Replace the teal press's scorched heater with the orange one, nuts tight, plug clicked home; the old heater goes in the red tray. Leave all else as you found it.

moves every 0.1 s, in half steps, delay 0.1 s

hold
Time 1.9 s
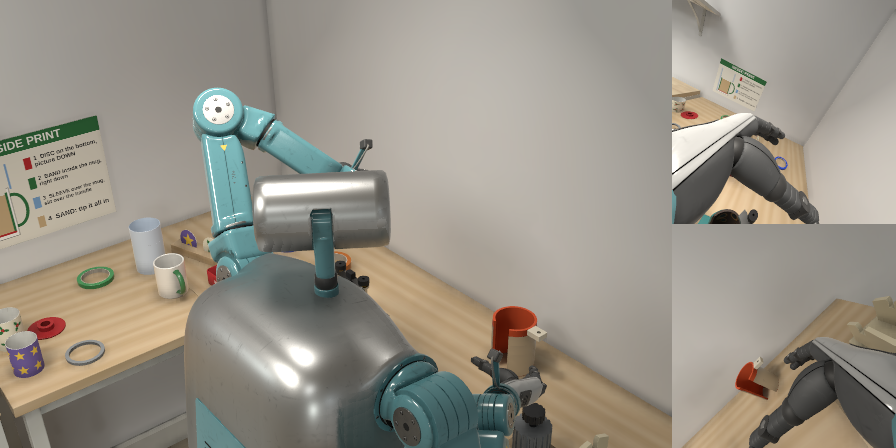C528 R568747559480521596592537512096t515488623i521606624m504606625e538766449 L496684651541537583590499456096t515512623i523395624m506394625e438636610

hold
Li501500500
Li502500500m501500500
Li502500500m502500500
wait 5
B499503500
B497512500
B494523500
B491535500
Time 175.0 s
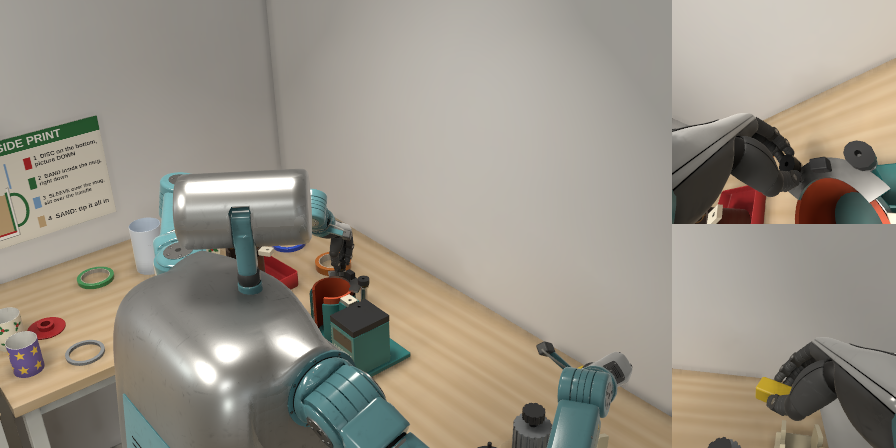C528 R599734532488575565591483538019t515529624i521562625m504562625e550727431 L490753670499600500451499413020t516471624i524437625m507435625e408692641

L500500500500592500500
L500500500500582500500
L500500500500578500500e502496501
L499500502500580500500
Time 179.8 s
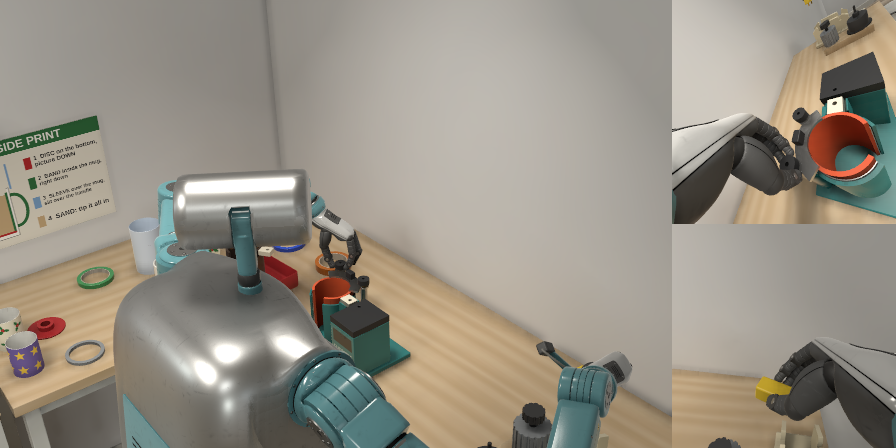C528 R599733532488575565591483538019t516529624i521563625m504562625e550727431 L489753670500600500402500520020t517471624i524436625m506435625e406696641

Lt497486496i500504499m500505498
L504500502t499494498i500502499m500502499
L504502502499498502500t500501500i500499500m500499500
L504502502499476502500
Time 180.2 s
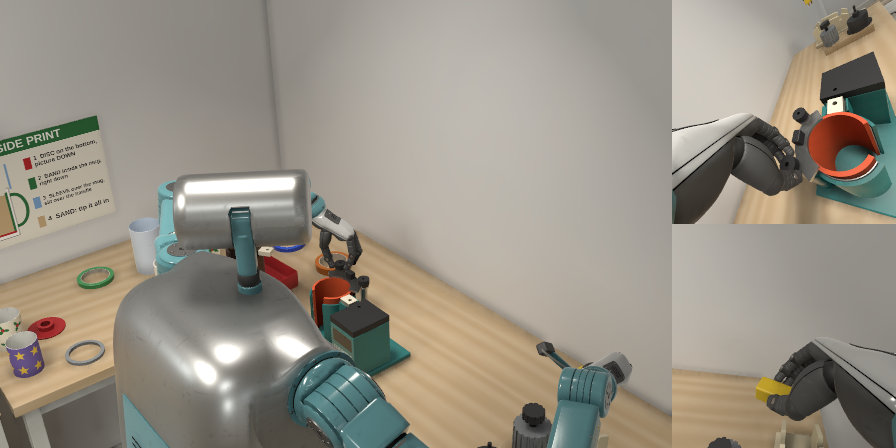C528 R599734532488575565591483538019t515529624i521562625m504562625e550727431 L489753670500600500402500520022t517472624i524436625m507435625e407696641

L502502501499444502500t500501500i500498500m500498500
L500502500500424500500t499501500i500497500m500497500
L499500497500420500500t500502500i500496500m500496500
L501500498500420500500i500498500
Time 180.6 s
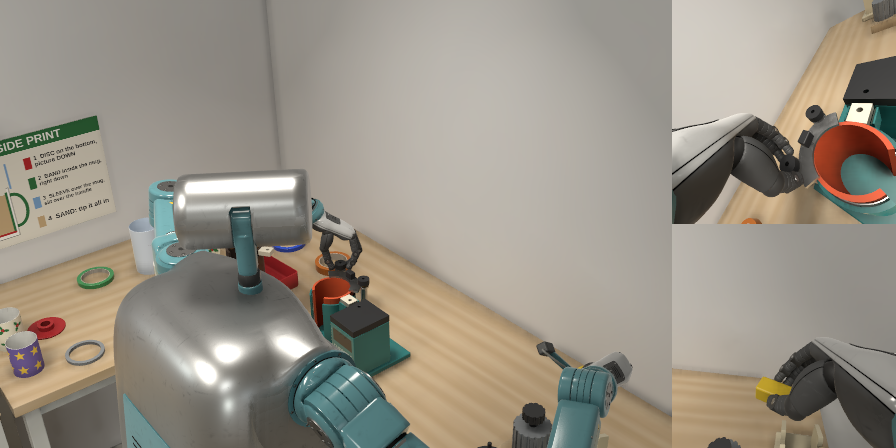C528 R599734532488575565591483538019t515529624i521562625m504562625e550727431 L490754671500600500402499480027t517475625i524433625m507432625e402695640

L501500498500420500500t500502500i500499500
L500500500502414501500t499501499i500499500
L501498503502406501500
L501498503501400498500t498500500
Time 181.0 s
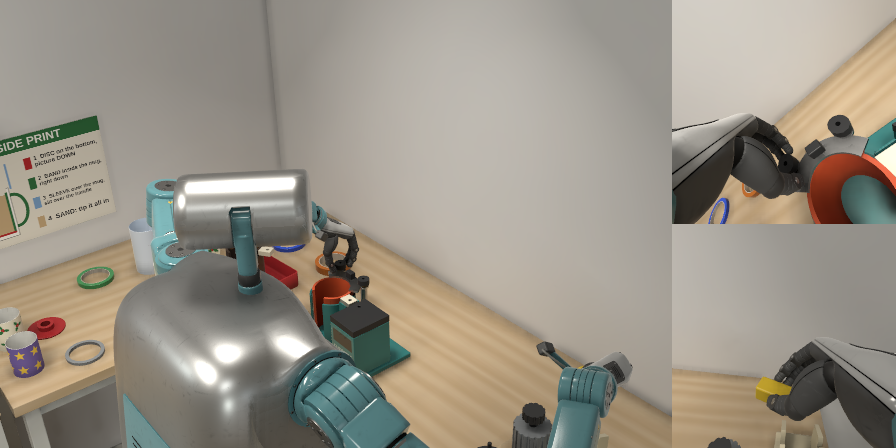C528 R599734532488575565591483538019t515529624i521562625m504562625e550727431 L489754670499600499430499429031t517476624i524431625m507430625e401694639

L502500501501390498500
L502500501500380500500e598498515
L502500501502374501500
L501498503501374503500
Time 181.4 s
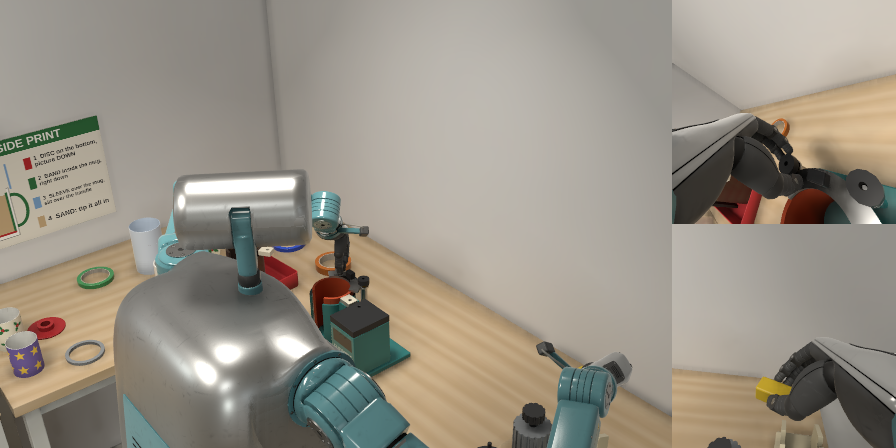C528 R599734532488575565591483538019t515529624i521562625m504562625e550727431 L490754670501600499503499400031t515476624i524431625m507430625e414695642

L500500500499374502500e611510492
L499502497499382502500t500497500i500501500m500503500e607498486
L500502496499426502500t500495500i500504500m500505500
L501500498499472502500t500495500m500505500e527486494
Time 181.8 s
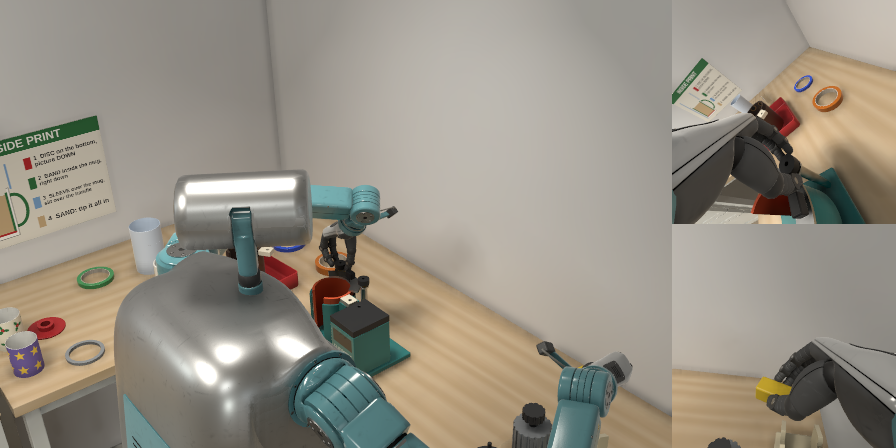C528 R599734532488575565591483538019t515529624i521562625m504562625e550727431 L490754670500600500576500435028t515475624i524431625m507432625e437696641

L498500499500496500500t500495500i500504501m499500500
L500500500500506500500t500499499i500499500m500501499
L500500500500548500500t501493498i499501499m500504498e462484507
L499500502500594500500t501488496i499505498m500507498
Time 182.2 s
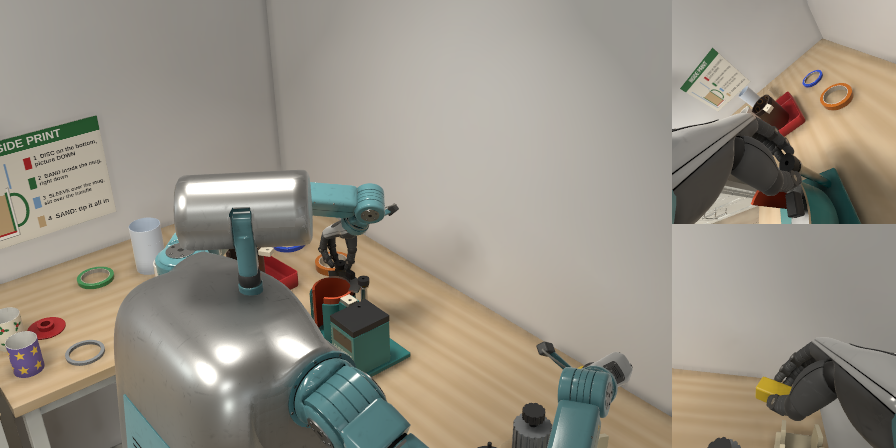C528 R599734532488575565591483538019t515529624i521562625m504562625e550727431 L490754670500600500571500430023t515471624i524433625m506434625e437693641

L498500499498620499500t501485496i499507499m500508498
L500500500498626499500i499505499
L499500502500626500500t499486496i499505499
L499500502501624498500
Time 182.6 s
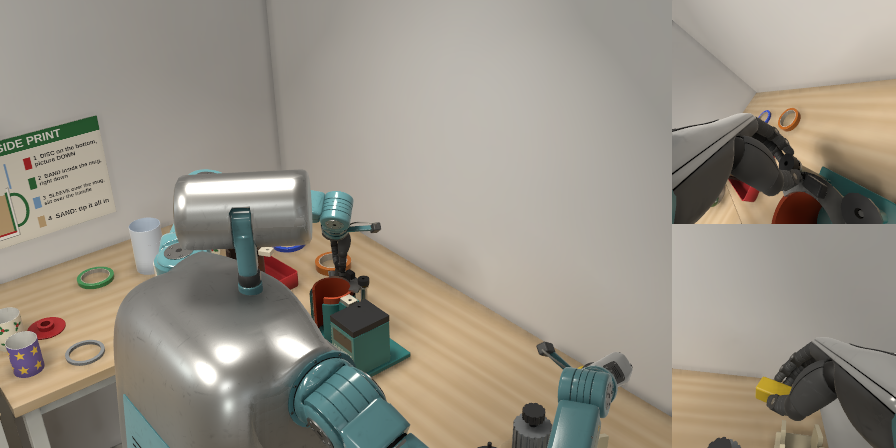C528 R599734532488575565591483538019t515529624i521562625m504562625e550727431 L490754670499600499503499400020t517470624i523435625m506435625e421692643

L500500500499616497500
L500500500499606497500
L502500501498596499500e455496489
L502500501500588500500
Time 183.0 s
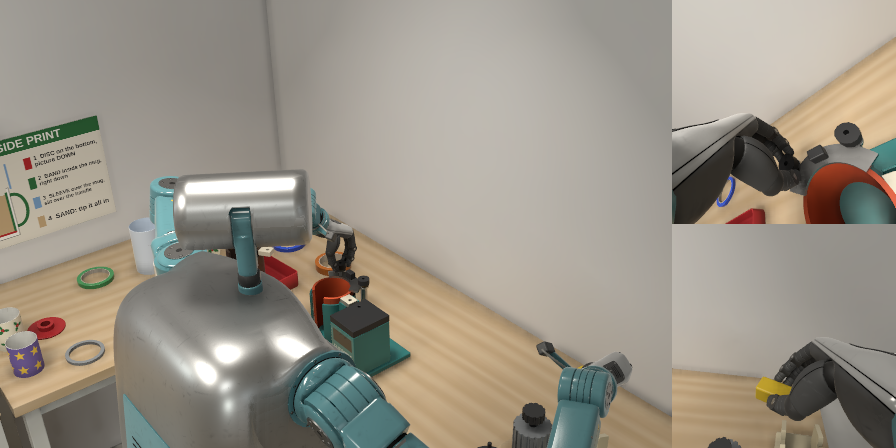C528 R599734532488575565591483538019t515529624i521562625m504562625e550727431 L489754670499600499430499428020t516470624i523435625m506435625e403693640

L501500503500582500500
L501500503500578500500
L501500503500578500500
L502498501501580498500
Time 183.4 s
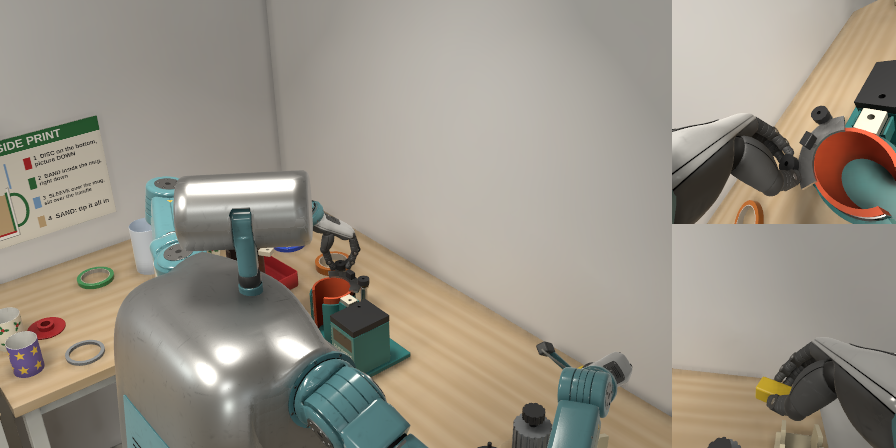C528 R599734532488575565591483538019t515529624i521562625m504562625e550727431 L489754670499600500402499478020t516471624i523436625m506435625e401693639

L504498500499574497500t499490497i500503499m500504498e540520509
Rt502516496m500493497 L504498500498546499500t499498500i500501500m500501500
L503500499t499500500i500499500m500499500
Lt499501500i500498500m500498500
